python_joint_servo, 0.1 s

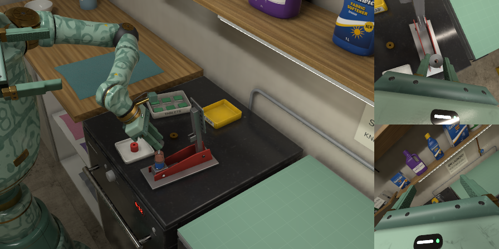R joints 83 47 -31 133 -136 77 41, 427 -109 608, 73 68 -8, 62 -70 -37, 110. L joints 74 45 -90 120 70 -109 -47, 480 217 154, 54 21 -81, 35 -94 -1, 33. Torso joints 412. Base. Camera 878 -618 973, -26 73 -63, 94 35 1
right.servo_j([1.453, 0.827, -0.548, 2.321, -2.381, 1.335, 0.721])
right.gripper.move(0.110)
left.servo_j([1.292, 0.794, -1.576, 2.100, 1.226, -1.904, -0.826])
left.gripper.move(0.033)
torso.move(0.412)
base.move(0.000, 0.000, 0.000)

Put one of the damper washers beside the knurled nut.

right.servo_j([1.455, 0.826, -0.549, 2.321, -2.383, 1.337, 0.722])
left.servo_j([1.317, 0.831, -1.562, 2.127, 1.282, -1.944, -0.792])
left.gripper.move(0.000)
